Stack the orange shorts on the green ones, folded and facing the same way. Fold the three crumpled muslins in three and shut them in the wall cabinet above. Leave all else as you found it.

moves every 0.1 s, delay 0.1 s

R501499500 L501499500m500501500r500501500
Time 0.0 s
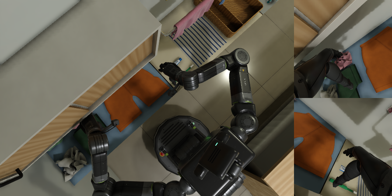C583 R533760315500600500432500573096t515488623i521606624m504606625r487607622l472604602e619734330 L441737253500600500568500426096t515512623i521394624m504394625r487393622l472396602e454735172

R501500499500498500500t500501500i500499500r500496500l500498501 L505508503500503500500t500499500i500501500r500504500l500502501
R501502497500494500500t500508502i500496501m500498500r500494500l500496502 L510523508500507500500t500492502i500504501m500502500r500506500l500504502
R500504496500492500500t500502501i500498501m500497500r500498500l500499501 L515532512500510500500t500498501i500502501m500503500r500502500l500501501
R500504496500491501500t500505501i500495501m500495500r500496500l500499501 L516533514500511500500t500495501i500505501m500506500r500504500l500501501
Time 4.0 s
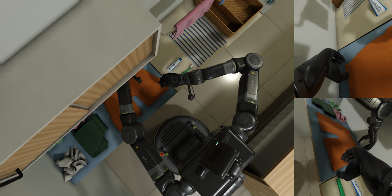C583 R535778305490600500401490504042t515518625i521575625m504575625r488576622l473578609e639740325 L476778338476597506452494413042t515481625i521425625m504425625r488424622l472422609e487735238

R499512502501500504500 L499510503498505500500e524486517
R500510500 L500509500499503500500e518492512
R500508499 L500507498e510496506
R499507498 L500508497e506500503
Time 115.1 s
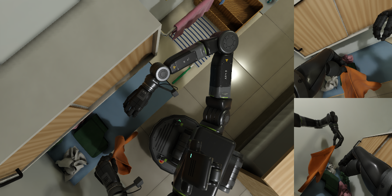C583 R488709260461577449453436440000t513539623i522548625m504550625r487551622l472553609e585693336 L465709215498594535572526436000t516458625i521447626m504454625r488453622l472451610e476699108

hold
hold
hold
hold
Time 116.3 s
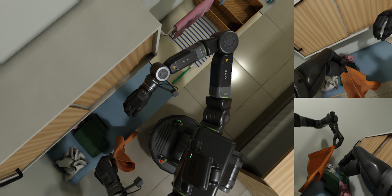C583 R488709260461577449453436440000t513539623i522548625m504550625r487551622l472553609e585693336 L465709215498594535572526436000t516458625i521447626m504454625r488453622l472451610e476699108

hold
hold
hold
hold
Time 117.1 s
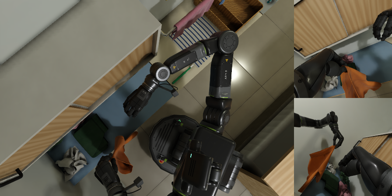C583 R488709260461577449453436440000t513539623i522548625m504550625r487551622l472553609e585693336 L465709215498594535572526436000t516458625i521447626m504454625r488453622l472451610e476699108

hold
hold
hold
hold
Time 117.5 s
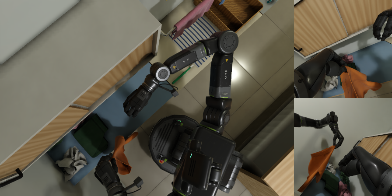C583 R488709260461577449453436440000t513539623i522548625m504550625r487551622l472553609e585693336 L465709215498594535572526436000t516458625i521447626m504454625r488453622l472451610e476699108

hold
hold
hold
hold
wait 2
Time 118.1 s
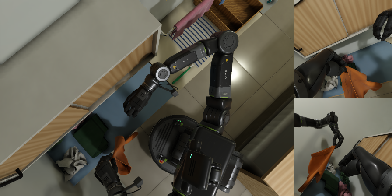C583 R488709260461577449453436440000t513539623i522548625m504550625r487551622l472553609e585693336 L465709215498594535572526436000t516458625i521447626m504454625r488453622l472451610e476699108

hold
hold
hold
hold
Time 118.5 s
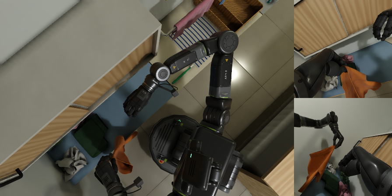C583 R488709260461577449453436440000t513539623i522548625m504550625r487551622l472553609e585693336 L465709215498594535572526436000t516458625i521447626m504454625r488453622l472451610e476699108

hold
hold
hold
hold
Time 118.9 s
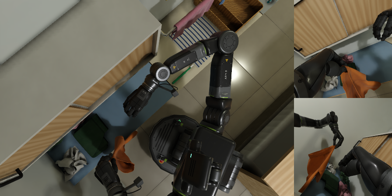C583 R488709260461577449453436440000t513539623i522548625m504550625r487551622l472553609e585693336 L465709215498594535572526436000t516458625i521447626m504454625r488453622l472451610e476699108

hold
hold
hold
hold
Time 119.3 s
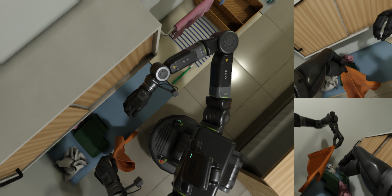C583 R488709260461577449453436440000t513539623i522548625m504550625r487551622l472553609e585693336 L465709215498594535572526436000t516458625i521447626m504454625r488453622l472451610e476699108

hold
hold
hold
hold
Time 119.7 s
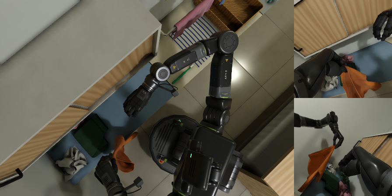C583 R488709260461577449453436440000t513539623i522548625m504550625r487551622l472553609e585693336 L465709215498594535572526436000t516458625i521447626m504454625r488453622l472451610e476699108

hold
hold
hold
hold
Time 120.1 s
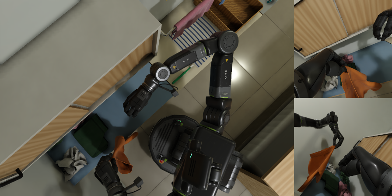C583 R488709260461577449453436440000t513539623i522548625m504550625r487551622l472553609e585693336 L465709215498594535572526436000t516458625i521447626m504454625r488453622l472451610e476699108

hold
hold
hold
hold
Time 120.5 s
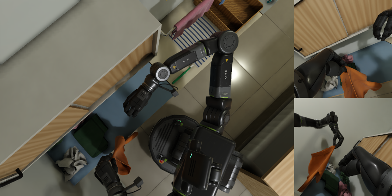C583 R488709260461577449453436440000t513539623i522548625m504550625r487551622l472553609e585693336 L465709215498594535572526436000t516458625i521447626m504454625r488453622l472451610e476699108

hold
hold
R502499501500501500500i501505502 L500495500501496500500
R503498502501502500500t501501500i501507502m500502500r500502500l500502500 L500491500502491499500
R503498502501503500500t501497500i501508501m500506500r500506500l500506500 L501489500503490499500
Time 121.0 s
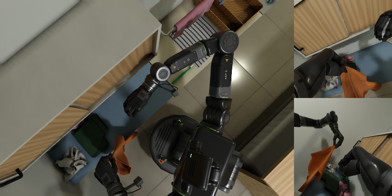C583 R488709260461577449452436440000t513539623i522549625m504550625r487551622l472553609e586693336 L465708215497593536574526438000t516458625i521447626m504454625r488453622l472451610e475698109

R503498502501503500500i500506500m500505500r500505500l500505500 L502490500503490499500
R503498502500503500500t500494501i500510501m500507501r500507500l500506500 L501490500502490499500
R503498502500503499500t500498501i499506500m500503501r500503500l500503500 L500490501502490499500
R503498502501503499500t500496501i499505499m500505500r500504500l500505500 L500490501502489499500e501486507
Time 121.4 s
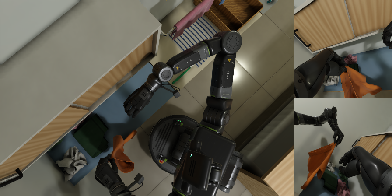C583 R489708262458577452449436442007t514535624i522558627m504557626r487558622l472560609e588692335 L464704215493592539584527452000t516458625i521447626m504454625r488453622l472451610e475695111

R503498502501503500500t501498500m500503500l500503500 L501490500503489499500
R503498502501503500500t501497500i500503499m500504499r500504500l500504500 L501490500503490499500
R502498502501503499500i500502500m500502500r500502500l500502500 L501491500502490499500
R501498501501504499500t500497500i500503500m500503500r500503500l500503500 L501491499502489498500
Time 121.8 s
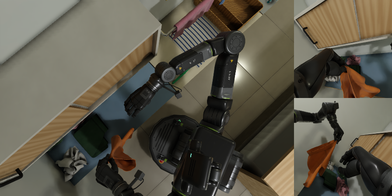C583 R490708263457578455446438443014t515532624i521562625m504561625r487562622l472564609e591690335 L464700216488591541590527467000t515458625i521447626m504453625r488453622l472451610e475690114

R501498501t500497500m500503500r500503500l500503500e504500500 L501491499503489499500
R502498501500502499500t500497500i500503500m500503500e503504502 L501492500503490499500
R502498502499502499500t500497500m500502500r500503500l500502500 L501492500503490499500
R501498502499502498500i500502500m500502500l500502500 L501491499503490499500
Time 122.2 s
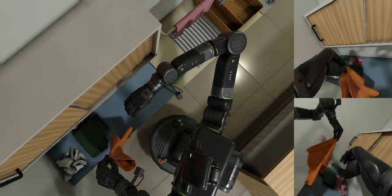C583 R490707264456579457443439445021t515529624i521565625m504565625r487565622l472567609e592690334 L464697216484589542595526482000t515458625i521447626m504453625r488453622l472451610e475685117

R501498502499502498500t500498500i500502500m500502500r500503500l500503500 L502492499503490500500
R501498501499502498500i500502500m500502500 L501492499503490500500
R501498501499502498500t500497500i500502500m500502500r500502500l500502500 L501492499503490500500
R501498501499501498500i500502500e500500500 L500492499503490500500
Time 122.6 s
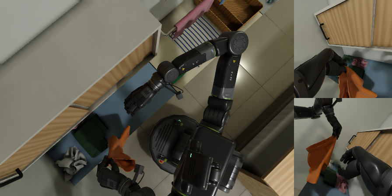C583 R491707265457579457440439448025t515527624i521567625m504567625r487568622l472570609e593689334 L464694215478587544597526498000t515458625i521447626m504453625r488453622l472451610e476681121

R501497502499501498500i500502500m500502500r500502500l500502500e500501500 L500492498503490500500
R501498502499502498500e501499499 L500493498503490499500
R500498501499502498500t501498500i500502500m500502500r500502500l501502500e501498499 L501493499503490499500
R500497501500502498500e500498499 L501492499503490500500
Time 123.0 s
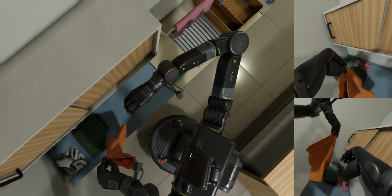C583 R491706266459580456437441451030t515525624i521569625m504569625r487570622l472572609e594689334 L464691215472585544596525513000t515458625i521447626m504453625r488453622l472451610e477677124

R500497501500502498500t500497500i500502500m500502500r500502500l500502500 L500493498503490500500
R500497501499502498500m500502500 L500493498504489500500
R500498501499501498500t500498500i500502500m500503500r500502500l500502500 L500493498504489500500
R500498501499501498500m500502500l500502500 L500493498503490500500e505489508
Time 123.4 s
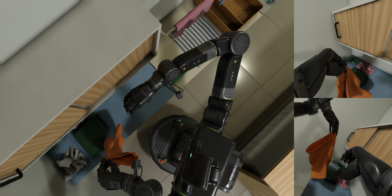C583 R491706266460581457433442453035t515522624i521572625m504572625r487572622l472574609e594688333 L463688215465583543593524529000t515458625i521447626m504453625r488453622l472451610e478673128

R500498501499502498500t500498500i500502500m500502500r500502500l500503500 L499493498503490499500e505490507
R501497501499502498500l500502500 L500493498503490499500e504491508
R500497500499501498500 L500494498503491500500e504492509
R500498500 L500496499502494500500
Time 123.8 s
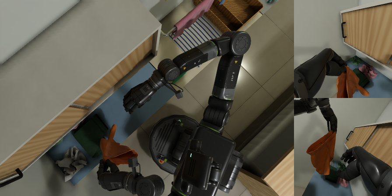C583 R491705267462581456431443455039t515520624i521574625m504574625r487575622l472577609e594687333 L463685214460582542588521543000t515458625i521447626m504454625r488453622l472451610e480668132

hold
R500499499500501500500
hold
R501499499
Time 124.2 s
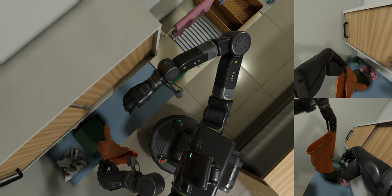C583 R490705267462581456430444456039t515520624i521574625m504574625r487575622l472577609e594686333 L462685214459581541586520547000t515458625i521447626m504454625r488453622l472451610e480667134

hold
hold
hold
R501499500
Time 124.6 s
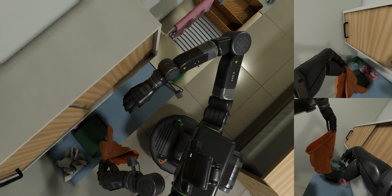C583 R491705267462581456430444456039t515520624i521574625m504574625r487575622l472577609e595686333 L463685214459581541586520547000t515458625i521447626m504454625r488453622l472451610e480667134

hold
hold
R500499499
hold
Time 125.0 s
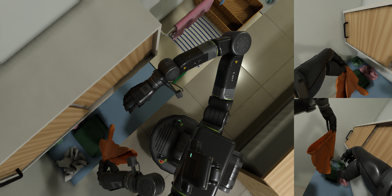C583 R491705268462581456430444456039t515520624i521574625m504574625r487575622l472577609e595687333 L463685214459581541586520547000t515458624i521447627m504454625r488453622l472451610e480667134

B500500497
B499500485
B498501468
B496502452
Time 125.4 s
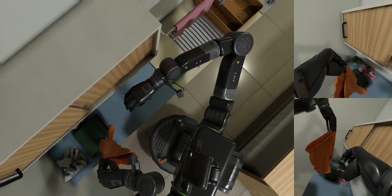C583 R492705269462581457429444457039t515520624i521574625m504574625r487575622l472577609e597686332 L463685216459581542587520545000t515458624i521447627m504454625r488453622l472451610e479667135

B496502441
B495501436
B495501436
B496502441
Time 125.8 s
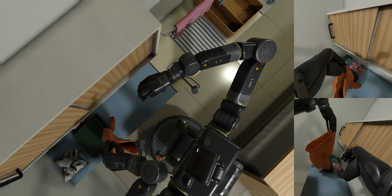C583 R507705281454581465422444471039t515520624i521574625m504574625r487575622l472577609e619686325 L469685235468581549594520528000t515458624i521447627m504453625r488453622l472451610e471667150

B497502452
B498501467
L499499498 B499500485
hold
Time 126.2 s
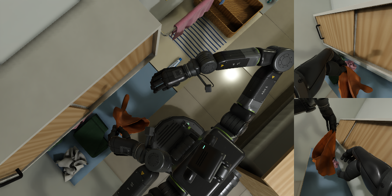C583 R518705288450581471419444482039t515520624i521574625m504574625r487575622l472577609e637687316 L475685247474581552597520516000t515458624i521447627m504453625r488453622l472451610e465667164

hold
B500500499
hold
hold
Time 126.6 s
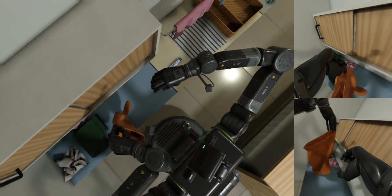C583 R518705288450581471419444482039t515520624i521574625m504574625r487575622l472577609e638686316 L474685247474581552597520516000t515458624i521447627m504453625r488453622l472451610e465667165

hold
hold
hold
hold
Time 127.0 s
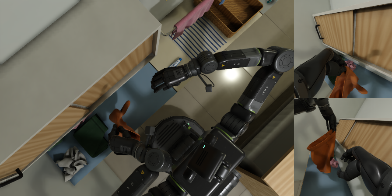C583 R519705288450581471419444482039t515520624i521574625m504574625r487575622l472577609e638686315 L475685247474581552597520516000t515458624i521447627m504453625r488453622l472451610e465667165

hold
hold
hold
hold
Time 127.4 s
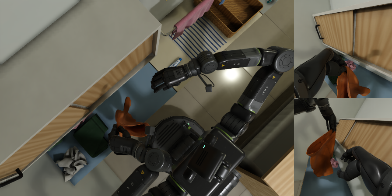C583 R519705288450581471419444482039t515520624i521574625m504574625r487575622l472577609e638686316 L475685247474581552597520516000t515458624i521447627m504453625r488453622l472451610e465667165

hold
hold
hold
hold
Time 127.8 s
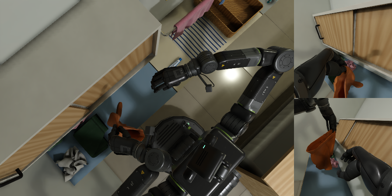C583 R519705288450581471419444482039t515520624i521574625m504574625r487575622l472577609e638686316 L475685247474581552597520516000t515458624i521447627m504453625r488453622l472451610e465667165

hold
hold
hold
hold
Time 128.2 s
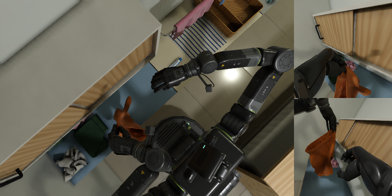C583 R519705288450581471419444482039t515520624i521574625m504574625r487575622l472577609e638686316 L475685247474581552597520516000t515458624i521447627m504453625r488453622l472451610e465667165

hold
hold
hold
hold
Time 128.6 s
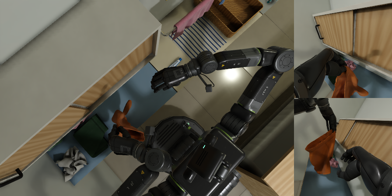C583 R519705288450581471419444482039t515520624i521574625m504574625r487575622l472577609e638686316 L475685247474581552597520516000t515458624i521447627m504453625r488453622l472451610e465667165

hold
hold
hold
hold
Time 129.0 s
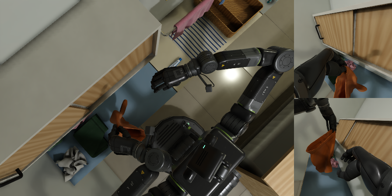C583 R519705288450581471419444482039t515520624i521574625m504574625r487575622l472577609e638686316 L475685247474581552597520516000t515458624i521447627m504453625r488453622l472451610e465667165

hold
hold
hold
hold
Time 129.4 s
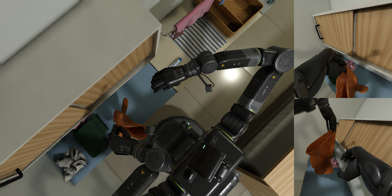C583 R519705288450581471419444482039t515520624i521574625m504574625r487575622l472577609e638686316 L475685247474581552597520516000t515458624i521447627m504453625r488453622l472451610e465667165

hold
hold
hold
hold
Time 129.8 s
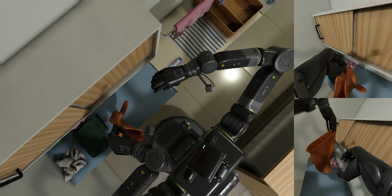C583 R519705288450581471419444482039t515520624i521574625m504574625r487575622l472577609e638686316 L475685247474581552597520516000t515458624i521447627m504453625r488453622l472451610e465667165

hold
hold
hold
hold
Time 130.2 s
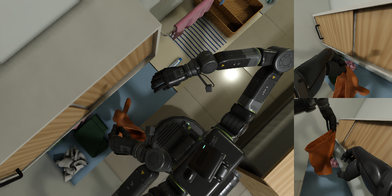C583 R519705288450581471419444482039t515520624i521574625m504574625r487575622l472577609e638686316 L475685247474581552597520516000t515458624i521447627m504453625r488453622l472451610e465667165

hold
hold
hold
hold
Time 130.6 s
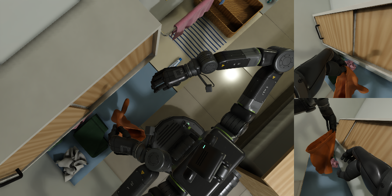C583 R519705288450581471419444482039t515520624i521574625m504574625r487575622l472577609e638686316 L475685247474581552597520516000t515458624i521447627m504453625r488453622l472451610e465667165

hold
hold
hold
hold
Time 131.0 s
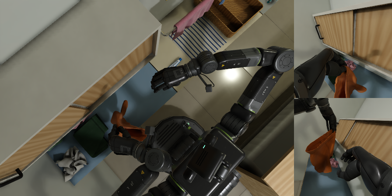C583 R519705288450581471419444482039t515520624i521574625m504574625r487575622l472577609e638686316 L475685247474581552597520516000t515458624i521447627m504453625r488453622l472451610e465667165

hold
hold
hold
hold
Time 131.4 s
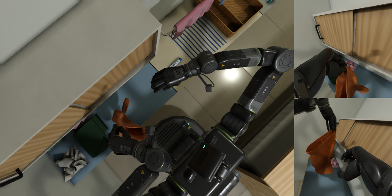C583 R519705288450581471419444482039t515520624i521574625m504574625r487575622l472577609e638686316 L475685247474581552597520516000t515458624i521447627m504453625r488453622l472451610e465667165

hold
hold
hold
hold
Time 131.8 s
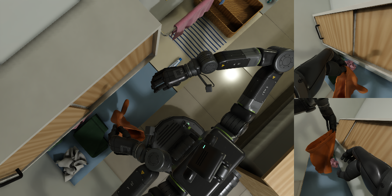C583 R519705288450581471419444482039t515520624i521574625m504574625r487575622l472577609e638686316 L475685247474581552597520516000t515458624i521447627m504453625r488453622l472451610e465667165

hold
hold
hold
hold
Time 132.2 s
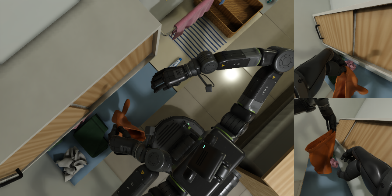C583 R519705288450581471419444482039t515520624i521574625m504574625r487575622l472577609e638686316 L475685247474581552597520516000t515458624i521447627m504453625r488453622l472451610e465667165

hold
hold
hold
hold
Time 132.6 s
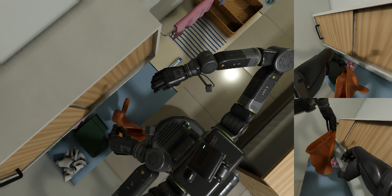C583 R519705288450581471419444482039t515520624i521574625m504574625r487575622l472577609e638686316 L475685247474581552597520516000t515458624i521447627m504453625r488453622l472451610e465667165

hold
hold
hold
hold
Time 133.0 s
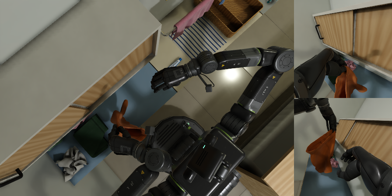C583 R519705288450581471419444482039t515520624i521574625m504574625r487575622l472577609e638686316 L475685247474581552597520516000t515458624i521447627m504453625r488453622l472451610e465667165

hold
hold
hold
hold
